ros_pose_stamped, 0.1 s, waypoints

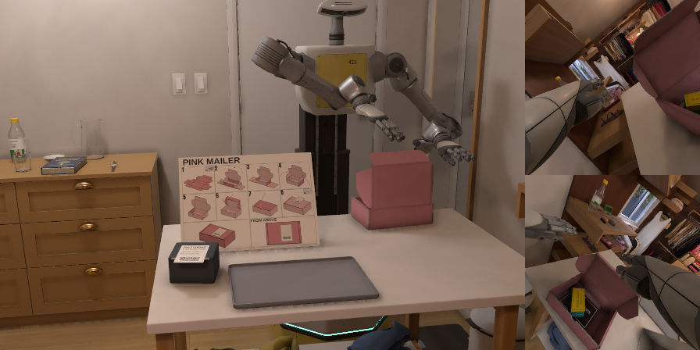R 532 -16 254, 14 3 -99, 95 27 14, 40, tips 30 104 101, 29 155 105, 5 166 110, -19 156 105. L 587 240 138, 51 -6 -86, -85 11 -51, 40, tips 30 -104 101, 29 -155 104, 4 -165 111, -19 -156 105. Base. Camera 2258 -827 633, -94 21 -25, 23 97 -2
right_pose: {position: {x: 0.5324, y: -0.0163, z: 0.2539}, orientation: {x: 0.603, y: 0.794, z: 0.053, w: 0.046}}
right_gripper: {position: 0.0397}
right_thumb: {thumb_x: 0.0304, thumb_y: 0.1045, thumb_z: 0.1013}
right_index: {index_x: 0.0289, index_y: 0.1550, index_z: 0.1048}
right_middle: {middle_x: 0.0045, middle_y: 0.1657, middle_z: 0.1098}
right_ring: {ring_x: -0.0192, ring_y: 0.1562, ring_z: 0.1055}
left_pose: {position: {x: 0.5870, y: 0.2399, z: 0.1378}, orientation: {x: -0.637, y: 0.723, z: -0.199, w: 0.177}}
left_gripper: {position: 0.0396}
left_thumb: {thumb_x: 0.0304, thumb_y: -0.1043, thumb_z: 0.1008}
left_index: {index_x: 0.0293, index_y: -0.1550, index_z: 0.1043}
left_middle: {middle_x: 0.0043, middle_y: -0.1652, middle_z: 0.1105}
left_ring: {ring_x: -0.0191, ring_y: -0.1563, ring_z: 0.1051}
base: {forward: 0.0000, left: 0.0000, turn_left: 0.000}

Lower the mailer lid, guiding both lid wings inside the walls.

right_pose: {position: {x: 0.5709, y: -0.0572, z: 0.2500}, orientation: {x: 0.611, y: 0.784, z: 0.084, w: 0.074}}
right_gripper: {position: 0.0398}
right_thumb: {thumb_x: 0.0302, thumb_y: 0.1044, thumb_z: 0.1010}
right_index: {index_x: 0.0291, index_y: 0.1546, index_z: 0.1046}
right_middle: {middle_x: 0.0045, middle_y: 0.1658, middle_z: 0.1097}
right_ring: {ring_x: -0.0193, ring_y: 0.1563, ring_z: 0.1053}
left_pose: {position: {x: 0.6168, y: 0.2055, z: 0.1185}, orientation: {x: -0.632, y: 0.717, z: -0.221, w: 0.193}}
left_gripper: {position: 0.0389}
left_thumb: {thumb_x: 0.0305, thumb_y: -0.1043, thumb_z: 0.1009}
left_middle: {middle_x: 0.0051, middle_y: -0.1644, middle_z: 0.1111}
left_ring: {ring_x: -0.0193, ring_y: -0.1561, ring_z: 0.1053}
base: {forward: 0.0000, left: 0.0001, turn_left: 0.000}
